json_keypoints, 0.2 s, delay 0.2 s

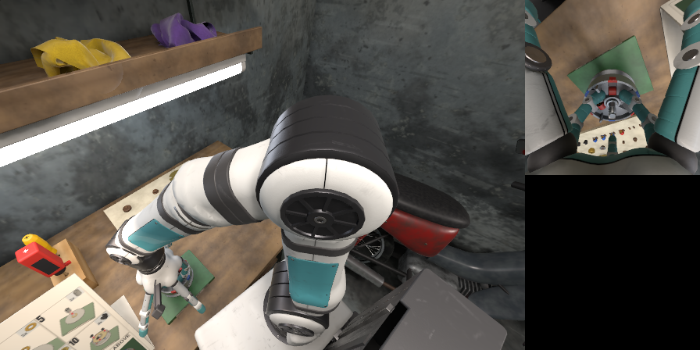R 316 220 93, 0 0 -100, 95 32 0, 154, tips 0 -119 127, 111 -37 129, 11 15 146, -69 95 129, -19 -7 146. Base. Camera 5 139 730, 56 -43 -71, -61 -79 0
{"arm": {"points": [315.7, 220.2, 212.6, 233.2, 191.7, 92.7, 398.0, 248.1, 92.5], "thumb": [0.0, -118.9, 127.1], "index": [111.5, -36.5, 129.3], "middle": [11.4, 15.0, 146.0], "ring": [-69.2, 95.1, 129.0], "little": [-19.0, -6.7, 146.4]}, "base": [0.0, 0.0, 0.000]}

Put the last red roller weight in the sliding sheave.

{"arm": {"points": [317.1, 220.0, 225.3, 234.4, 191.8, 105.5, 399.7, 247.5, 105.2], "thumb": [0.0, -119.3, 127.3], "index": [111.4, -35.7, 129.6], "middle": [11.8, 15.9, 146.1], "ring": [-69.0, 94.7, 129.2], "little": [-19.1, -6.9, 146.4]}}
